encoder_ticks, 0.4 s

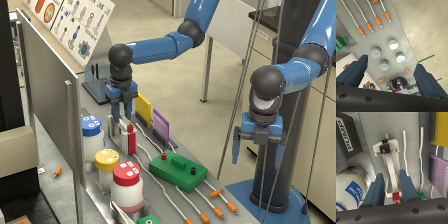R joints 9 22 79 0 -101 -77, 563 -288 114, 0 0 -100, -93 38 0, 32. L joints 4 47 64 0 -111 25, 678 252 270, 0 0 -100, -47 88 0, 94. Torso joints 830. Base. Camera 1661 677 1085, -68 -49 -55, -59 80 3
2146,2300,2948,2049,895,1178,32,2088,2581,2781,2049,783,2330,94,830,0,0,2048

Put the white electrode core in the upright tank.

2145,2294,2882,2049,968,1178,29,2088,2580,2783,2049,782,2330,94,830,0,0,2048
